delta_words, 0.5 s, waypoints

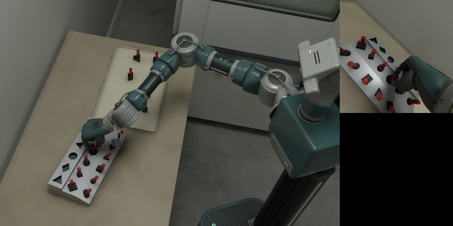R -143 1339 867, -4 100 0, -100 -4 3, 1, tips 15 34 124, 17 56 126, 6 45 64, -10 42 58, -22 42 52. Base. Camera 2213, 8 79 61, 100 -10 0

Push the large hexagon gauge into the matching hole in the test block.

R down 1 tipaway 0 open 4t500498500i500503500m500500500r500499500l500500500 B500500500
